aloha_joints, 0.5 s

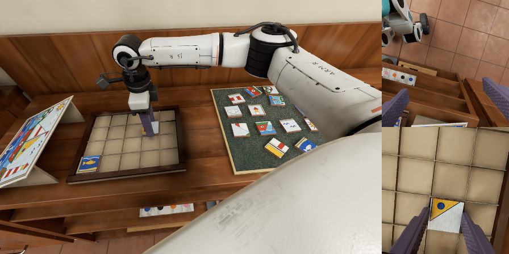R joints 87 22 -92 79 -92 86 -10, 527 -100 32, 0 1 -100, 92 -40 0, 55. L joints 167 77 -127 121 -56 115 -134, 280 359 284, 0 0 -100, 0 100 0, 128. Torso joints 360. Base. Head -30 50. Camera 137 -38 465, 56 -32 -77, -50 -87 0
[2.913, 1.343, -2.218, 2.103, -0.980, 2.006, -2.341, 1.00, 1.519, 0.388, -1.602, 1.371, -1.604, 1.506, -0.179, 0.43, 0.360, 0.000, 0.000, 0.000, -0.522, 0.871]

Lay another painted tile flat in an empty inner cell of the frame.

[2.913, 1.344, -2.218, 2.104, -0.981, 2.006, -2.341, 1.00, 1.520, 0.388, -1.601, 1.371, -1.603, 1.507, -0.179, 0.55, 0.360, 0.000, 0.000, 0.000, -0.519, 0.870]
